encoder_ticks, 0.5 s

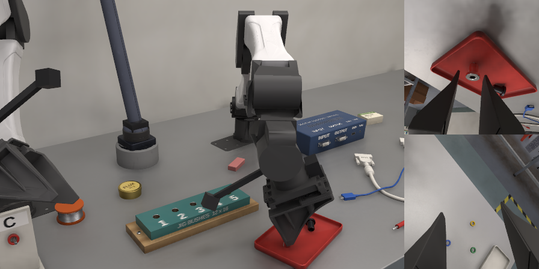R joints -29 -29 137 32 52 101, 362 -308 187, 75 30 -60, 65 -53 55, 75. L joints 40 49 55 74 116 86, 448 23 31, 30 32 -90, -73 68 0, 32. Camera 830 -453 455, -73 57 -38, 62 79 0
1718,1720,3602,2409,2636,3197,75,2499,2604,2677,2892,3366,3028,32

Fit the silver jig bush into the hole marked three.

1718,1720,3602,2409,2636,3197,75,2499,2604,2677,2893,3366,3028,7
